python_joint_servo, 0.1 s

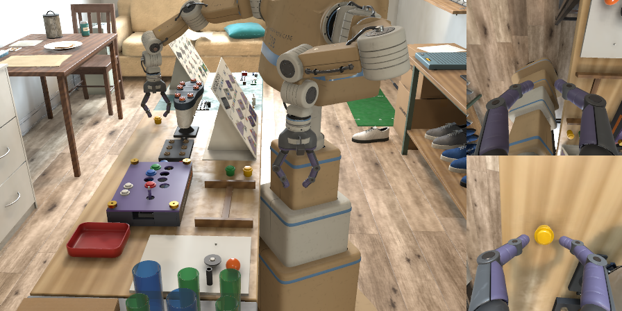R joints 77 54 -120 47 -54 20 -70, 367 -589 43, -1 0 -100, -95 32 1, 46, tips 0 -31 146, 0 31 147. L joints 101 68 -114 137 -77 -8 -45, 246 367 162, 0 0 -100, 93 -37 0, 32, tips 0 24 146, 0 -24 147. Torso joints 590. Base. Camera 795 1312 749, -34 -84 -43, -92 38 -2
right.servo_j([1.348, 0.945, -2.086, 0.815, -0.938, 0.352, -1.223])
right.gripper.move(0.046)
right.move_thumb(0.000, -0.031, 0.146)
right.move_index(0.000, 0.031, 0.147)
left.servo_j([1.758, 1.183, -1.992, 2.384, -1.346, -0.142, -0.784])
left.gripper.move(0.032)
left.move_thumb(0.000, 0.024, 0.146)
left.move_index(0.000, -0.024, 0.147)
torso.move(0.590)
base.move(0.000, 0.000, 0.000)

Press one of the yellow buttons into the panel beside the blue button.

right.servo_j([1.305, 0.926, -2.081, 0.786, -0.900, 0.355, -1.215])
right.move_index(0.000, 0.031, 0.146)
left.move_index(0.000, -0.025, 0.146)
